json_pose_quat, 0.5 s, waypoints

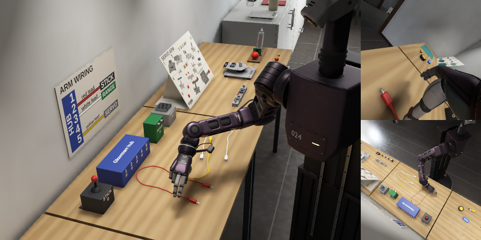R 273 -366 73, 25 2 -97, 80 56 21, 81, tips 13 -11 103, 20 89 104, 5 90 105, -9 34 56, -18 33 50. Base. Camera 971 540 1003, -53 -68 -50, -78 63 -4
{"arm": {"position": [0.273, -0.366, 0.073], "rotation": [0.105, 0.466, 0.876, 0.066], "gripper": 0.081, "thumb": [0.013, -0.011, 0.103], "index": [0.020, 0.089, 0.104], "middle": [0.005, 0.090, 0.105], "ring": [-0.009, 0.034, 0.056], "little": [-0.018, 0.033, 0.050]}, "base": [0.000, 0.000, 0.000]}

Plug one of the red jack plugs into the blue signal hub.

{"arm": {"position": [0.151, -0.399, 0.076], "rotation": [-0.084, 0.584, 0.805, 0.064], "thumb": [0.013, -0.010, 0.103]}}
